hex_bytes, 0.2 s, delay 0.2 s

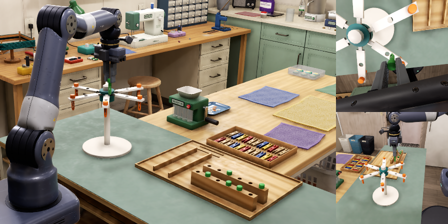R -194 545 1794, 0 100 -1, 84 0 -54, 17. Base. Camera 869, 1 35 94, 100 -4 0

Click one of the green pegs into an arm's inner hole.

8007E982B800800800EE4800800800
